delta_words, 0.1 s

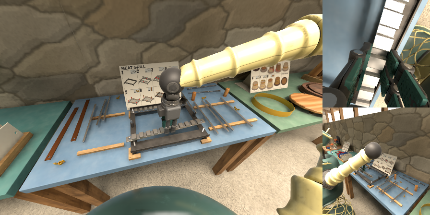R 33 393 321, -1 100 0, 29 1 -96, 25. Base. Head -1 41. Camera 521, 0 65 76, 100 0 0

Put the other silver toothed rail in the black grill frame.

R right 12 down 11 near 3 cw 3 close 25 B500500500
